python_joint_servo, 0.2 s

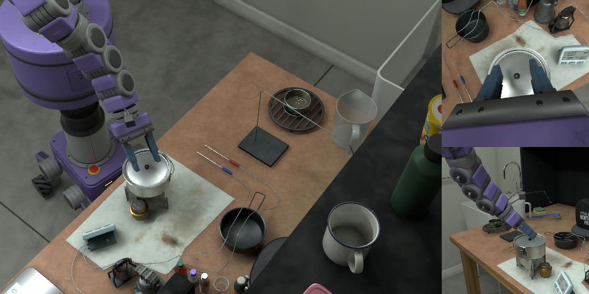R joints 7 12 20 34 16 -13 130, 583 -99 1035, 67 -13 -73, -19 -98 0, 50. Torso joints 199. Base. Camera 1352 -549 2306, -43 40 -81, 66 75 2
arm.servo_j([0.123, 0.201, 0.355, 0.594, 0.279, -0.229, 2.268])
arm.gripper.move(0.050)
torso.move(0.199)
base.move(0.000, 0.000, 0.000)

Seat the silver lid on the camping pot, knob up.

arm.servo_j([0.140, 0.168, 0.323, 0.603, 0.367, -0.212, 2.253])
